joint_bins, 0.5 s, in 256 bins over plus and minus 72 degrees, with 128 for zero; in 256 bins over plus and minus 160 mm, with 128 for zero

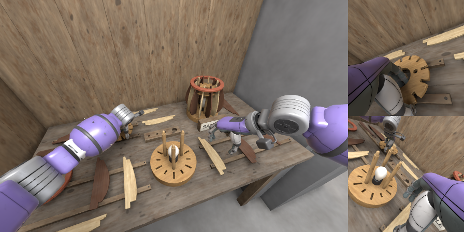R joints 78 71 -65 126 68 -55 17, 434 -186 180, 2 2 -100, 78 62 2, 62, tips 15 8 124, 24 86 126, 6 85 125, -10 40 66. L joints 71 26 -56 68 16 -82 80, 626 238 42, 0 0 -100, -70 -71 0, 43, tips 15 -18 124, 23 -76 125, 6 -76 125, -10 -42 58. Torso joints 478. Base. Camera 147 -4 558, 76 -4 -64, -5 -100 0

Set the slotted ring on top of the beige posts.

128 128 128 128 128 128 128 165 128 128 128 128 128 128 128 128 128 128 128 128 131 147 128 168 147 129 102 77 128 128 128 128 128 128 128 128 128 128 127 127 128 128 128 128
